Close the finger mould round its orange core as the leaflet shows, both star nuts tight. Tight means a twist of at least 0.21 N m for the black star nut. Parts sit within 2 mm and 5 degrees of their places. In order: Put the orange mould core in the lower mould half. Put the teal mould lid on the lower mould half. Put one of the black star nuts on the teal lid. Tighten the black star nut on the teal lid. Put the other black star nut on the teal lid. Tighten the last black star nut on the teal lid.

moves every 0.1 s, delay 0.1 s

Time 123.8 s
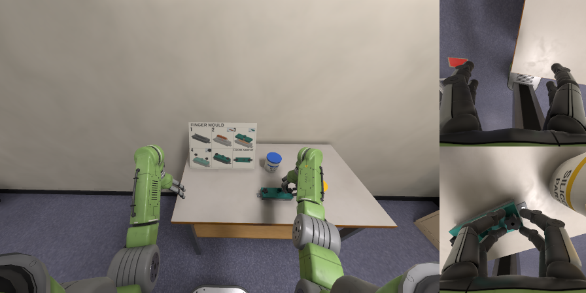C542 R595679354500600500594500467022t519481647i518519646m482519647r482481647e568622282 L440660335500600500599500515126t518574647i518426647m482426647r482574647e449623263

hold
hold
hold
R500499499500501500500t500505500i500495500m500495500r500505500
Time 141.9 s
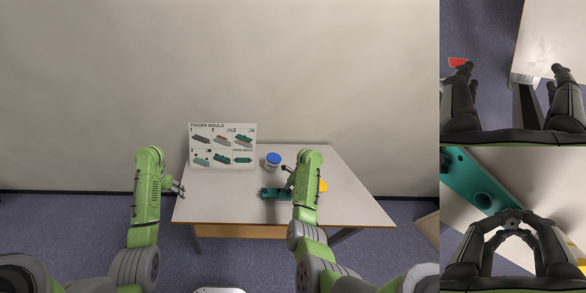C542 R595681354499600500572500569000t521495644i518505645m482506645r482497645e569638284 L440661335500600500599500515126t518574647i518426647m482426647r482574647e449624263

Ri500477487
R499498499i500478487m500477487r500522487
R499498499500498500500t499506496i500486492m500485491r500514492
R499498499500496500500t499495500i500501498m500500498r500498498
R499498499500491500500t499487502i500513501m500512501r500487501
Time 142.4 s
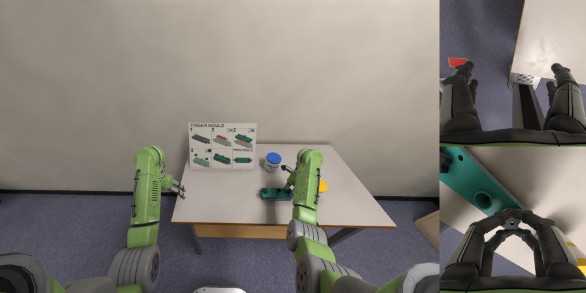C542 R595681354500600500571500570000t521494644i518505645m482506645r482495645e569638284 L440661335500600500599500515126t518574647i518426647m482426647r482574647e449624263

R499498499500483500500t498486503i500515502m500513502r500485502
R498498499500467500500t498488502i500514502m500513502r500484502
R498499499500453499500t499496501i500506501r500487502
R499500499500446499500i500501500m500502500r500496500
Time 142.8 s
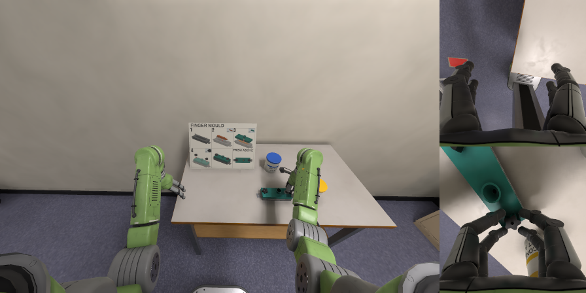C542 R595681354500600500541500591024t519480647i518520647m482518647r482481647e569638285 L440661335500600500599500515126t518574647i518426647m482426647r482574647e449624263

R500500499500445500500t500502500r500501500
R500499499500444500500r500504500
R500498499500444500500r500503500
R499499498500445500500
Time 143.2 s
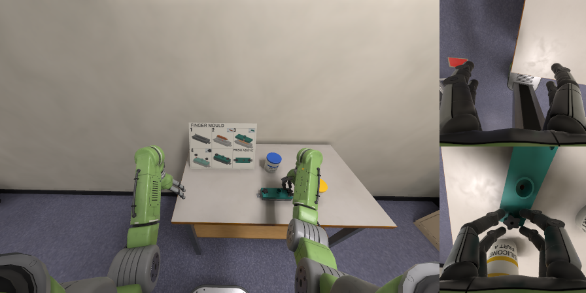C542 R595681354500600500460500592023t519481647i518520647m482520647r482480647e569637284 L440661335500600500599500515126t518574647i518426647m482426647r482574647e449624263

R500499499500445500500
R500499499500444500500
R499499499500444500500
R499499499500445500500
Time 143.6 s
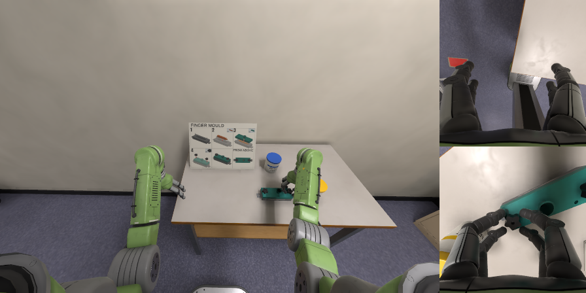C542 R595681354500600500405500533023t519481647i518520647m482519647r482481647e569635284 L440661335500600500599500515126t518574647i518426647m482426647r482574647e449624263

R500500499500445500500
R500499499500444500500
R500499499500444499500
R499499498500444500500
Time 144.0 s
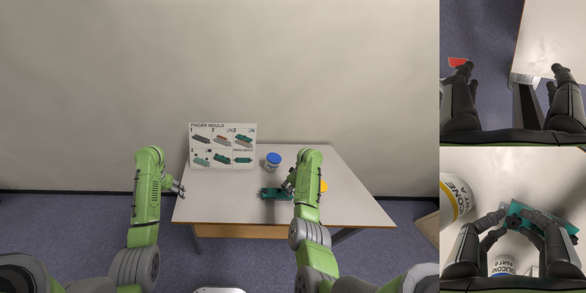C542 R595681355500600500412500452023t519481647i518520647m482519647r482481647e569633284 L440661335500600500599500515126t518574647i518426647m482426647r482574647e449624263

R499499499500444500500
R500499499501445500500
R499499499500445500500
R500499499500445500500
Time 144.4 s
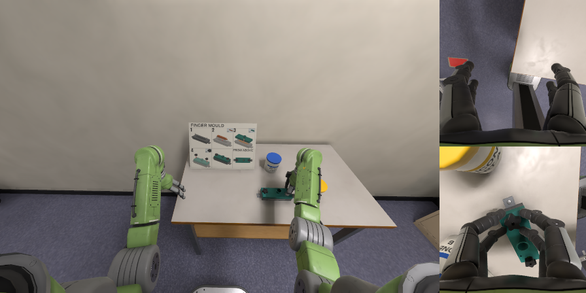C542 R595681354500600500476500403023t519481647i518520647m482519647r482481647e568630283 L440661335500600500599500515126t518574647i518426647m482426647r482574647e449624263

R500499499501444500500
R500499498501444500500
R499499499500445500500
R499499499500445500500
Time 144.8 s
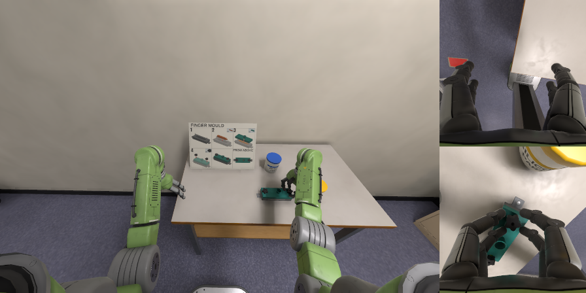C542 R595681354500600500556500417023t519481647i518520647m482519647r482481647e568628282 L440661335500600500599500515126t518574647i518426647m482426647r482574647e449624263

R499499499500446500500
R500499499500456500500
R500499499500468500500
R500499499501483500500
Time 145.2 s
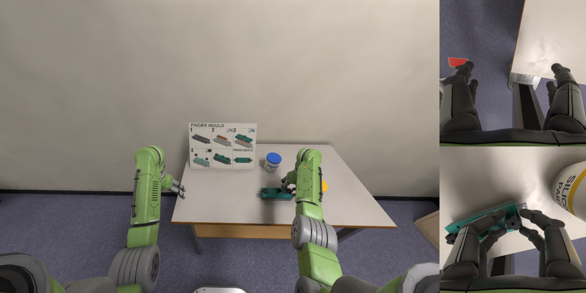C542 R595681354500600500596500474023t519481647i518520647m482519647r482481647e568625282 L440661335500600500599500515126t518574647i518426647m482426647r482574647e449624263

hold
R500499499500500500500
hold
R499499499500500500500
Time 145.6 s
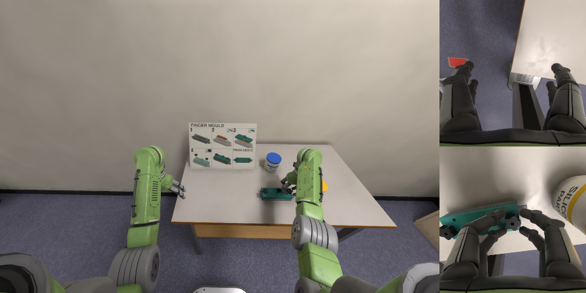C542 R595681355500600500599500483023t519481647i518520647m482519647r482481647e568625282 L440661335500600500599500515126t518574647i518426647m482426647r482574647e449624263

Rt500504500i500497500m500497500r500503500
R500499499500501500500t500506500i500495500m500495500r500505500
R500499499500502500500t500506500i500495500m500495500r500505500
R500499499500504500500t500506500i500495500m500495500r500505500
R500499499500508500500t500506500i500495500m500495500r500506500
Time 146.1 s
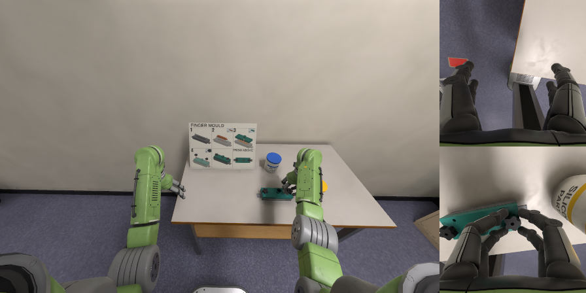C542 R595681354500600500598500482014t519486647i518516647m482516647r482484647e568625282 L440661335500600500599500515126t518574647i518426647m482426647r482574647e449624263

R500499499500516500500t500506500i500495500m500495500r500501500
R500499499500526500500t500506500i500495500m500499500
R500499499500540500500i500495500e500501500
R500499499500552499500t500500499i500495500
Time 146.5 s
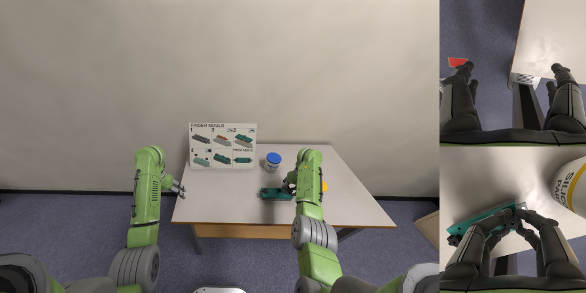C542 R595681354500600500591500459002t519492647i518510647m482513647r482486647e568625283 L440661335500600500599500515126t518574647i518426647m482426647r482574647e449624263

R500500499500557499500t500503499i500498499m500497499r500502499
R500500499500559500500t500512494i500486493m500483493r500516493
R500499499500560500500t500522488i500475485m500470484r500529485
R500499499500559500500t500527483i500467478m500462476r500536478
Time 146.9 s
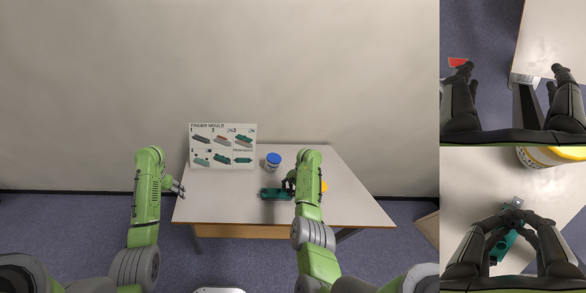C542 R595681354500600500532500405000t519493647i518507646m482513647r482487646e568628283 L440661335500600500599500515126t518574647i518426647m482426647r482574647e449624263

R500498499501559500500t499526484m500467479r500530481
R500498499500559500500t497522486i500468478r500527482
R501498499500559500500r500528482
R501498499500559500500
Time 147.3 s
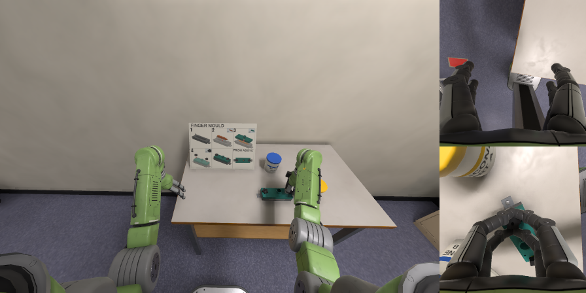C542 R595681354500600500447500415000t521499645i518506645m482505644r482495644e568631283 L440661335500600500599500515126t518574647i518426647m482426647r482574647e449624263

R500498499500560500500
R500498499500560500500
R500498499500559500500
R500498499500559500500
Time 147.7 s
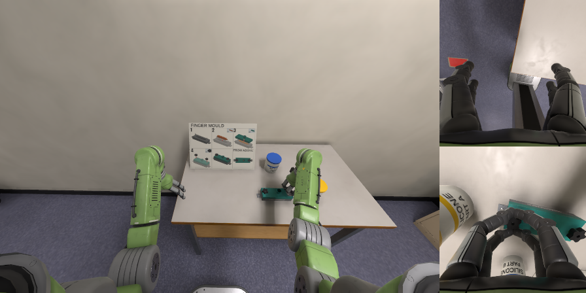C542 R595681354500600500401500487000t521498645i518507646m482505644r482495643e568633283 L440661335500600500599500515126t518574647i518426647m482426647r482574647e449624263

R500498499500559500500
R500498499501559500500
R500498499501559500500
R500498499500559500500
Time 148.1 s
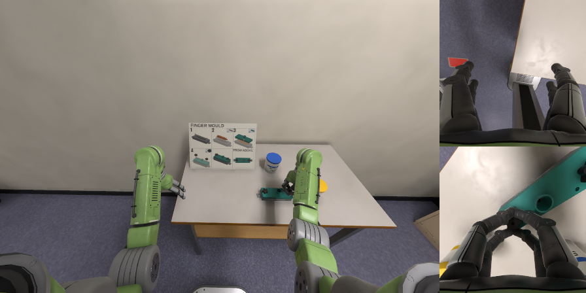C542 R595681354500600500427500568000t521498645i518507646m482505644r482495643e569636284 L440661335500600500599500515126t518574647i518426647m482426647r482574647e449624263

R500498499500559500500
R500498499500559499500
R500498499500559499500
R500498499500558500500
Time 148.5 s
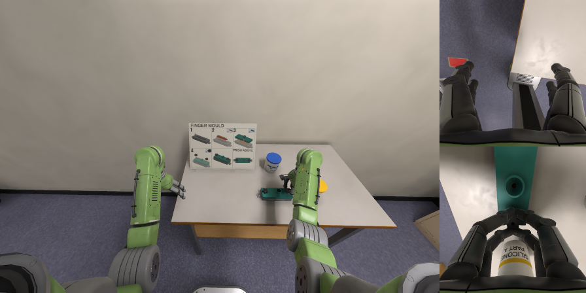C542 R595681354500600500506500600000t521498645i518507646m482505644r482495643e569637284 L440661335500600500599500515126t518574647i518426647m482426647r482574647e449624263

R500498499500547500500
R500498500500533500500
R500498500500517499500
hold
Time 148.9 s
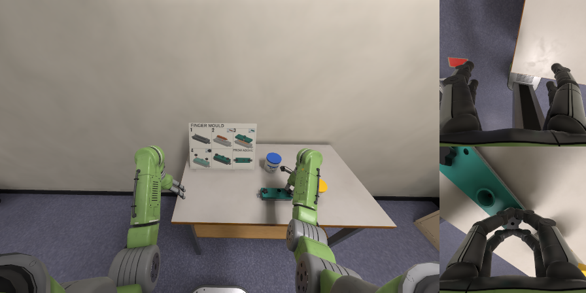C542 R595681354499600500568501573000t521498645i518507646m482505644r482495644e569638284 L440661335500600500599500515126t518574647i518426647m482426647r482574647e449624263

hold
R500498499501498500500t497522486i500467478r500527482
R500498499501495500500t497514491i500476485m500481488r500519489
R500498500500490500500t497497498i500496496m500499498r500501498
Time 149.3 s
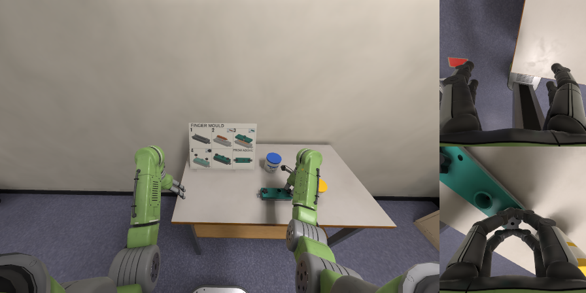C542 R595681354500600500572500570000t521498645i518507646m482505644r482495644e569638284 L440661335500600500599500515126t518574647i518426647m482426647r482574647e449624263

R500498499499483500500t497485501i500510500m500513502r500488502
R499498499500467500500t497482502i500514502m500515503r500486503
R499498499500452500500t497483502i500515502m500517503r500485503
R498499498500445500500t499493501i500508502r500488503
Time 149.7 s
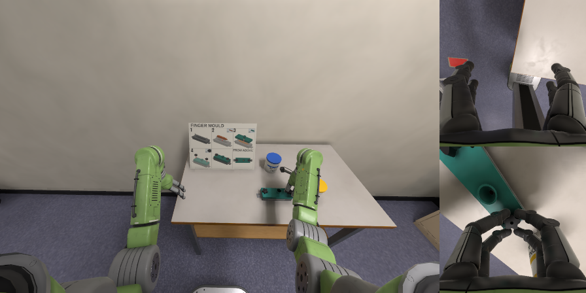C542 R595681354500600500549500587011t519486646i518513645m482512645r482487645e569638284 L440661335500600500599500515126t518574647i518426647m482426647r482574647e449624263

R499499499500445500500t500499500i500502500m500503500r500497501
R499500499500445500500t500503500i500499500m500499500r500501500
R500499499500445500500r500503500
R500500498500444500500m500498500
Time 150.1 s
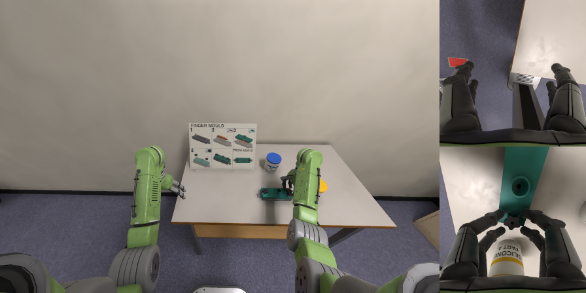C542 R595681355500600500470500595025t518479647i518520647m482521646r482478647e569637284 L440661335500600500599500515126t518574647i518426647m482426647r482574647e449624263

R500500499500444500500r500502500
R499499499500444500500
R499499499500445500500
R500499499500445500500
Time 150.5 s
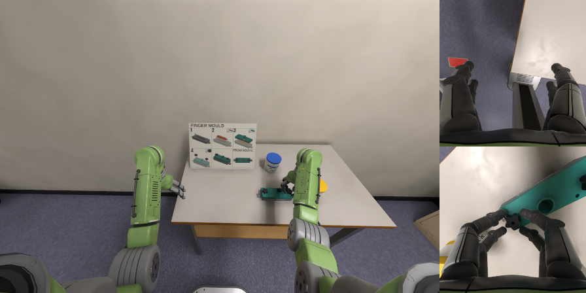C542 R595681354500600500409500542022t518481647i518520646m482519646r482481647e569635284 L440661335500600500599500515126t518574647i518426647m482426647r482574647e449624263

R500499499500445500500
R499499498501444500500
R499499499501444500500
R500499499500445500500
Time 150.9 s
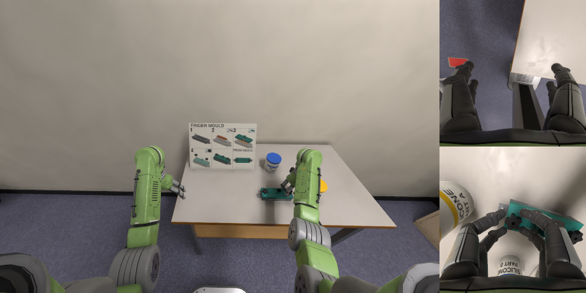C542 R595681354500600500408500461022t518481647i518520646m482519646r482481647e568633283 L440661335500600500599500515126t518574647i518426647m482426647r482574647e449624263

R500498499500445499500
R500499499500444500500
R499499499500444500500
R499499499501444500500
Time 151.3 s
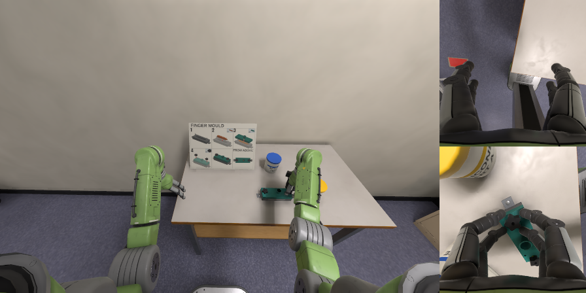C542 R595681354500600499467499406022t518481647i518519646m482519646r482481647e568631283 L440661335500600500599500515126t518574647i518426647m482426647r482574647e449624263

R499499499501445500500
R500499498500445500500
R500499499500445500500
R500499499500444500500
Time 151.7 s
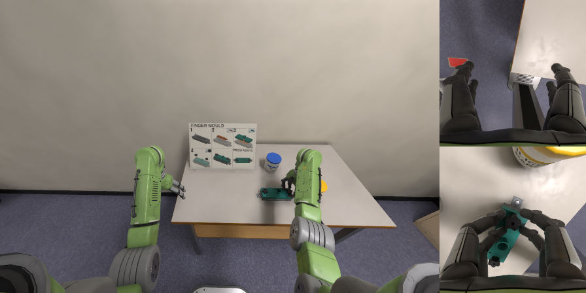C542 R595681354500600500547500412022t518481647i518519646m482519646r482481647e568628283 L440661335500600500599500515126t518574647i518426647m482426647r482574647e449624263

R500499499500446500500
R499499499500456500500
R499499499501469500500
R500499499501483500500
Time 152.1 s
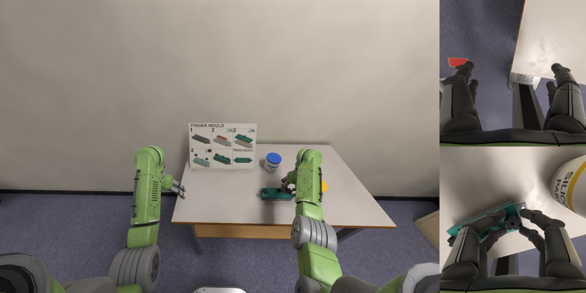C542 R595681354500600500595500469022t518481647i518519646m482519646r482481647e568625282 L440661335500600500599500515126t518574647i518426647m482426647r482574647e449624263

R500499499500494500500
hold
hold
R500500498500502500500t500503500i500498500m500498500r500504500
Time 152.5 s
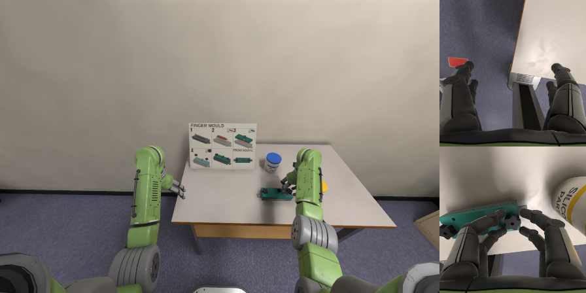C542 R595681355500600500599500484022t518481647i518519646m482519646r482481647e568625282 L440661335500600500599500515126t518574647i518426647m482426647r482574647e449624263

R500499498500503500500t500505500i500495500m500495500r500506500
R499499499500504500500
R499499499500507500500t500505500i500495500m500495500r500506500
R500499499500516500500t500505500i500495500m500495500r500506499
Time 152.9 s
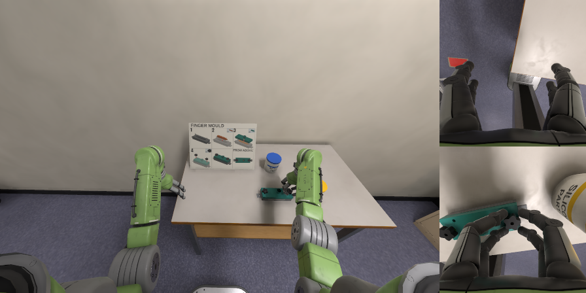C542 R595681354500600500598500480015t518485647i518516647m482516646r482485647e568625282 L440661335500600500599500515126t518574647i518426647m482426647r482574647e449624263

R500499499500526500500t500505500i500495500m500495500r500506499
R500499500500538500500t500505500i500495500m500499500r500507499
R501499500500548500500t501500500i500495500m500501500r500503500e500502501 Le500501501
R501499500500553499500i500495500r500500499
